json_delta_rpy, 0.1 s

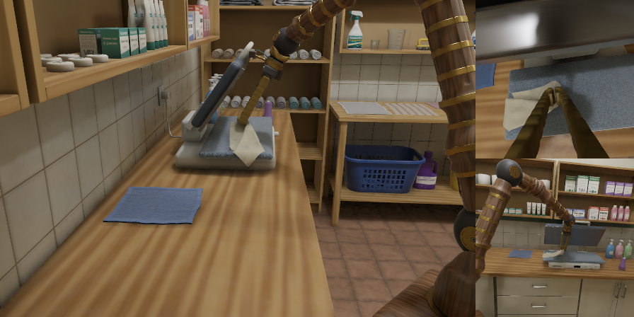R 885 25 1066, 32 34 -88, 71 -70 -1, 2. Camera -241 1030 1415, 72 -62 -32, -65 -76 0

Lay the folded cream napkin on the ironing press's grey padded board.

{"arm": {"position": {"x": 13.4, "y": -10.4, "z": -5.7}, "rotation": {"roll": 0.0, "pitch": -0.1, "yaw": 0.1}, "grip": 0.04}}
